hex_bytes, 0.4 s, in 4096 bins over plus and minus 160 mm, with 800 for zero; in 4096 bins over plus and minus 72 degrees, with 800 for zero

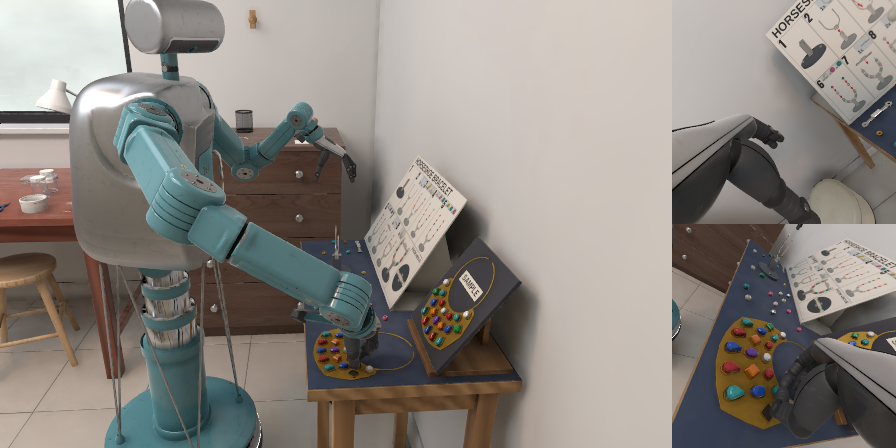R 55 573 757, 1 100 0, 44 0 90, 0, tips 18 39 106, 19 52 107, 6 44 74. L 0 423 1496, 0 100 0, -100 0 -8, 96, tips 15 12 123, 21 -106 124, 4 -106 125. Base. Camera 581, 1 36 93, 100 -2 0

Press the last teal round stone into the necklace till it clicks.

80C7E6873800800800FFF800800800800800800800800800800800800800800800000800800800800800800800800800800800800
